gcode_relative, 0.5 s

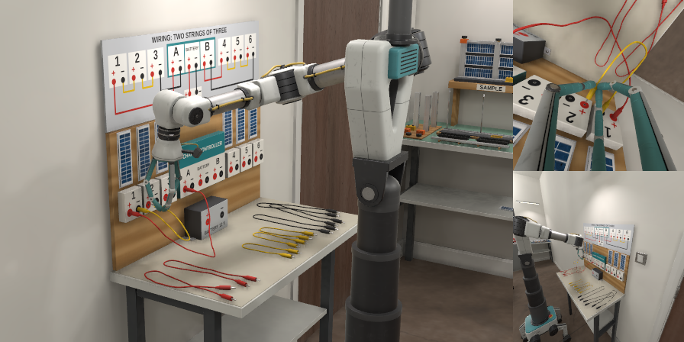R 600 82 970, 12 0 -99, 3 100 0, 3, tips 0 -13 199, 3 2 199, -6 5 200. Base. Camera -625 1631 1631, 49 -83 -27, -86 -51 0

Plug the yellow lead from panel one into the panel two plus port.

G91 G1 X9.3 Y-0.8 Z-1.4 A0.0 B0.0 C1.3 S0.0
